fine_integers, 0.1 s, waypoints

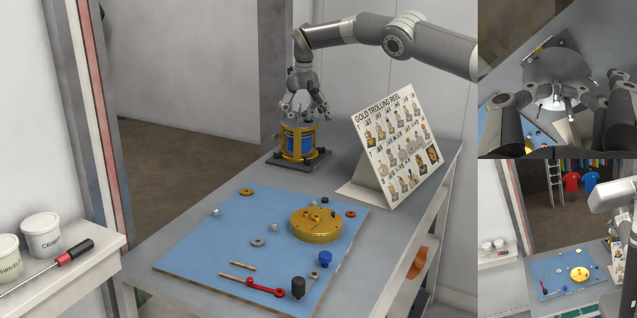R 807 -268 968, 8 -7 -99, -61 -79 0, 13, tips 0 -21 158, 30 99 175, 0 16 160, -30 95 176. Base. Camera 105 1147 1522, 52 -75 -41, -83 -55 -4
80683,-26764,96760,29373,-9953,1555,1288,0,-2050,15778,3034,9918,17497,0,1567,16008,-3034,9496,17628,0,0,0

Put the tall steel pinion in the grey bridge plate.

80648,-26762,96736,29369,-10086,1533,0,0,-1851,15630,3034,9903,17506,0,1165,15808,-3034,9486,17635,-38,0,-2
